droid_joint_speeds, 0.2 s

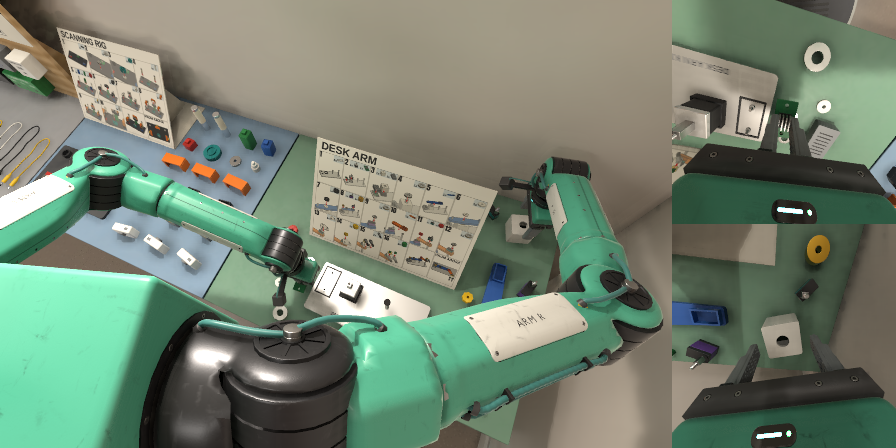R joints 38 59 -60 54 -101 62 -97, 534 -660 78, 1 0 -100, 100 -3 1, 75. L joints 58 0 -115 91 -125 70 -90, 342 -104 63, 0 1 -100, 25 97 1, 16. Torso joints 872. Base. Camera 89 -326 968, 41 15 -90, 11 -99 -11

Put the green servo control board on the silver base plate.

[0.00, 0.00, 0.00, 0.01, -0.01, 0.00, 0.01, 0.32, -0.04, -0.40, 0.04, -0.53, 0.18, -0.07, -0.41, 1.00, 0.000, 0.000, 0.000, 0.00]
